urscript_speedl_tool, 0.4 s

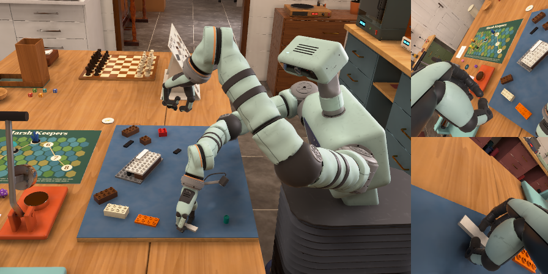R -30 761 817, 0 100 0, -47 -1 -88, 4, tips 15 27 90, 15 52 90, 5 37 56. L -53 407 830, 0 100 0, 92 0 -40, 0, tips 15 -30 90, 15 -48 92, 5 -37 62. Base. Camera 775, 2 50 87, 100 -3 0

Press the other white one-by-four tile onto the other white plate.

speedl(in_tool([0.000, 0.000, -0.074, 0.00, 0.00, 0.00]), a=5) # right
rq_move(255) # right
set_thumb([0.000, 0.000, 0.000]) # right
set_index([0.000, 0.000, 0.000]) # right
set_middle([0.000, 0.000, -0.004]) # right
speedl(in_tool([0.000, 0.000, 0.000, 0.00, 0.00, 0.00]), a=5) # left
rq_move(255) # left
set_thumb([0.000, 0.000, 0.000]) # left
set_index([0.000, 0.000, 0.000]) # left
set_middle([0.000, 0.000, 0.000]) # left
set_base([0.000, 0.000, 0.000])
